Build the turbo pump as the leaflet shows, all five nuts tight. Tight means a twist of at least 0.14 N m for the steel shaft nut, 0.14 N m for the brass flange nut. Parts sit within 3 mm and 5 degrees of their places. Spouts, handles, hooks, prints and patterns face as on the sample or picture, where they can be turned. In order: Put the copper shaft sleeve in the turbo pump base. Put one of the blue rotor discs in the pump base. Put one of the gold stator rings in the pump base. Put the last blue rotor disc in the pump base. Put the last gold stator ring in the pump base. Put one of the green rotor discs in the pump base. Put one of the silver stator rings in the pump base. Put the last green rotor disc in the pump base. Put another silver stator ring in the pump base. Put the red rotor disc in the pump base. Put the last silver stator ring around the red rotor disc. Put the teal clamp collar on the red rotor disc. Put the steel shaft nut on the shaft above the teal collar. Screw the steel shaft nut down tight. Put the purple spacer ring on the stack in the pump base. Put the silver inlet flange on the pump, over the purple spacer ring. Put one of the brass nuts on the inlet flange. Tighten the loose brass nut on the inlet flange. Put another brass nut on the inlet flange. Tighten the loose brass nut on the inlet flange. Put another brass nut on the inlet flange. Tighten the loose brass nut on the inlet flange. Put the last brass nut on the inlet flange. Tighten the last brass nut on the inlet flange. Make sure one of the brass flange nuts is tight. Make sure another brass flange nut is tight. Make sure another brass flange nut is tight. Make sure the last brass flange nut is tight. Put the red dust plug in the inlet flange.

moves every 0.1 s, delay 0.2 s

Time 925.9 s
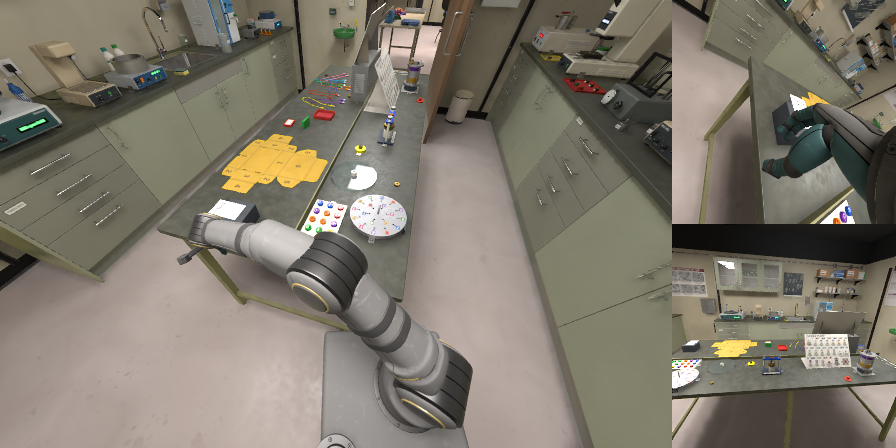C550 R417636348497600504446495584040t513513604i520566606m505565605e502566288 E500550

B503543443
B502538449
B501533455
B501528462
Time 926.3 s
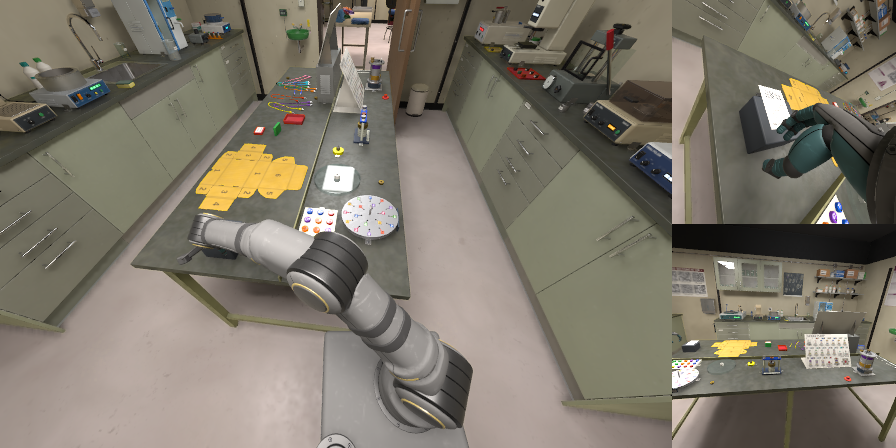C550 R417636348497600504446495584040t513513604i520566606m505565605e501566288 E500550

B501523469
B501518477
B501512484
B500507491
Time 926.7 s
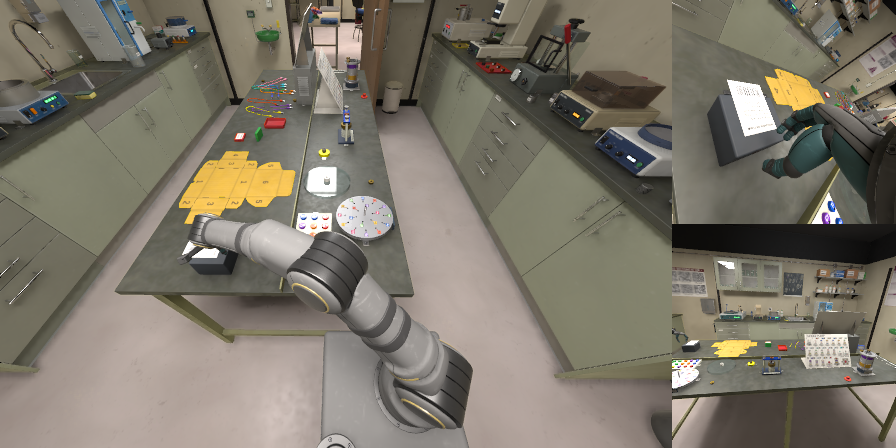C550 R417636348497600504446495584040t513513604i520566606m505565605e501566289 E500550

B500504497
B500506500
B500512500
B500519500
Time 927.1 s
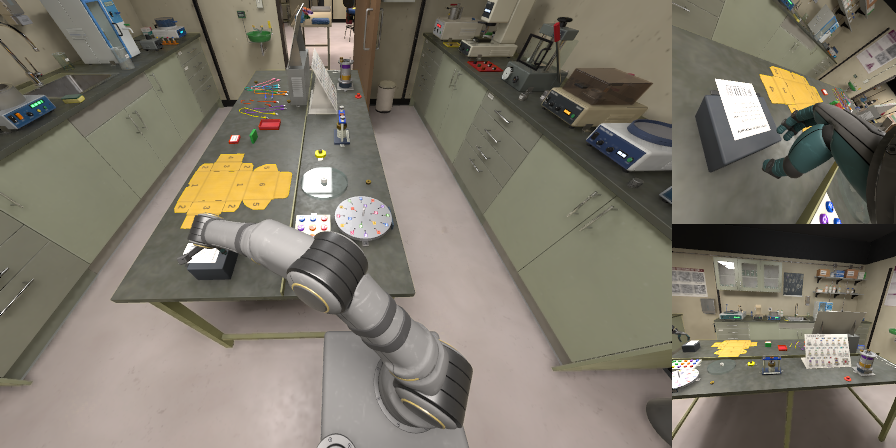C550 R417636348497600504446495584040t513513604i520566606m505565605e500566289 E500550

B500527500
B500533500
B500540500
B500545500
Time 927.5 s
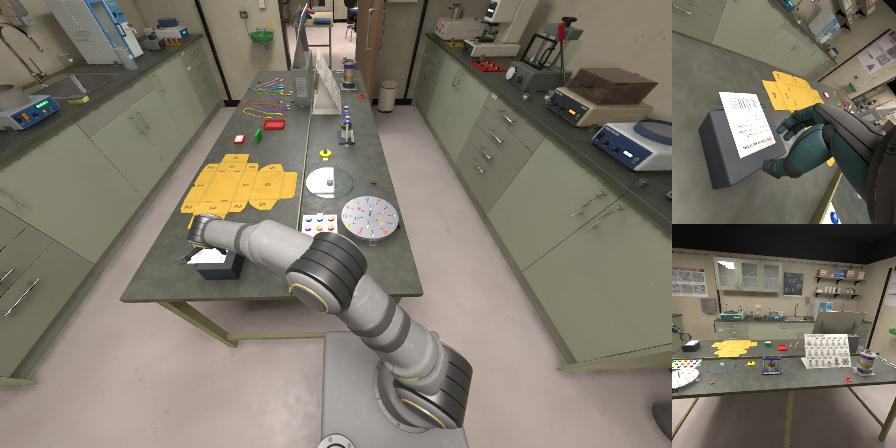C550 R416636348497600504446495584040t513513604i520566606m505565605e501567289 E500550

B500551500
B500556500
B500561500
B500566499
